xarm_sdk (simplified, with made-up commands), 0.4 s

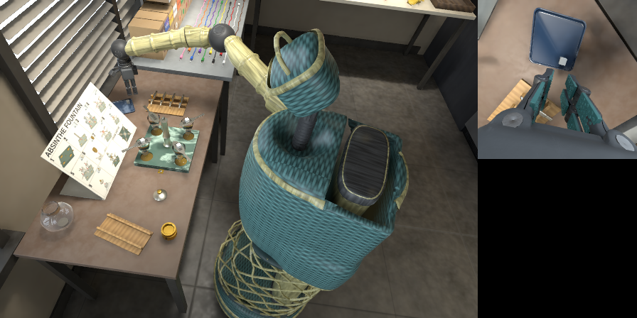R 963 -348 849, 0 1 -100, 69 -73 -1, 25. Base. Camera 34 593 1869, 19 -59 -78, -92 -39 7
arm.set_servo_cartesian([963.0, -348.4, 849.0, -179.6, -0.1, 43.3])
arm.set_gripper_position(187)
base.move(0.0, 0.0, 0.0)

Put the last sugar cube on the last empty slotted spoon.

arm.set_servo_cartesian([964.9, -349.3, 829.8, -180.1, -0.2, 43.3])
base.move(0.1, 0.0, 0.0)
